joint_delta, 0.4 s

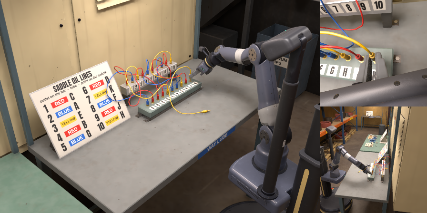R joints 13 34 74 44 46 -68, 669 -26 952, 60 37 -71, 52 -86 -1, 10. Torso joints 368. Base. Camera -729 1206 1937, 68 -49 -54, -59 -81 0

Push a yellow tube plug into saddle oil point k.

R500513516521480472490 B500500500
